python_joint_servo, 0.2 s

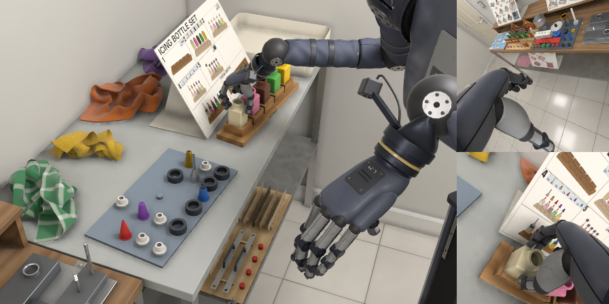R joints -39 25 44 110 22 -59 34, 240 -605 98, -1 0 -100, 57 -82 0, 48, tips 15 14 125, 24 77 125, 6 77 126, -10 40 62, -22 39 56. L joints 79 53 -58 124 63 -97 61, 498 201 437, 0 0 -100, -100 0 0, 96, tips 15 12 123, 21 -106 124, 4 -106 125, -13 -107 122, -28 -104 102. Torso joints 888. Camera 856 610 997, -34 -71 -62, -90 44 0
right.servo_j([-0.681, 0.439, 0.759, 1.913, 0.391, -1.037, 0.589])
right.gripper.move(0.048)
right.move_thumb(0.015, 0.014, 0.125)
right.move_index(0.024, 0.077, 0.125)
right.move_middle(0.006, 0.077, 0.126)
right.move_ring(-0.010, 0.040, 0.062)
right.move_little(-0.022, 0.039, 0.056)
left.servo_j([1.380, 0.924, -1.011, 2.162, 1.097, -1.699, 1.067])
left.gripper.move(0.096)
left.move_thumb(0.015, 0.012, 0.123)
left.move_index(0.021, -0.106, 0.124)
left.move_middle(0.004, -0.106, 0.125)
left.move_ring(-0.013, -0.107, 0.122)
left.move_little(-0.028, -0.104, 0.102)
torso.move(0.888)

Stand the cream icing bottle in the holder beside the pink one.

right.servo_j([-0.675, 0.452, 0.779, 1.979, 0.390, -1.121, 0.619])
right.gripper.move(0.040)
right.move_thumb(0.015, 0.018, 0.125)
right.move_index(0.024, 0.073, 0.125)
right.move_middle(0.006, 0.072, 0.126)
right.move_ring(-0.010, 0.040, 0.066)
right.move_little(-0.021, 0.039, 0.059)
left.servo_j([1.380, 0.925, -1.011, 2.161, 1.097, -1.698, 1.066])
